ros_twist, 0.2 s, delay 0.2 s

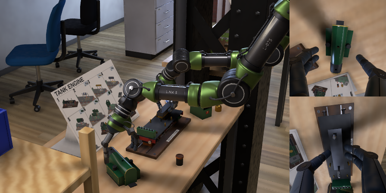R 609 -2 968, 0 0 -100, -100 0 0, 34, tips 0 -26 146, 12 25 147, -12 25 147. L 612 367 953, 0 0 -100, 50 87 0, 95, tips 0 56 145, 12 -55 146, -12 -56 147. Base. Camera -81 1423 1756, 44 -79 -42, -88 -48 -2

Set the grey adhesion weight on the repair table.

right_twist: {linear: {x: -0.001, y: -0.001, z: -0.004}, angular: {x: 0.00, y: 0.00, z: 0.00}}
right_gripper: {position: 0.008}
right_thumb: {thumb_x: 0.000, thumb_y: 0.055, thumb_z: -0.029}
right_index: {index_x: 0.000, index_y: -0.040, index_z: -0.019}
right_middle: {middle_x: 0.000, middle_y: -0.040, middle_z: -0.019}
left_twist: {linear: {x: 0.000, y: 0.000, z: 0.000}, angular: {x: 0.00, y: 0.00, z: 0.00}}
left_gripper: {position: 0.056}
left_thumb: {thumb_x: 0.000, thumb_y: -0.039, thumb_z: 0.000}
left_index: {index_x: 0.000, index_y: 0.039, index_z: 0.000}
left_middle: {middle_x: 0.000, middle_y: 0.041, middle_z: 0.000}
cmd_vel: {linear: {x: 0.000, y: 0.000}, angular: {z: 0.00}}
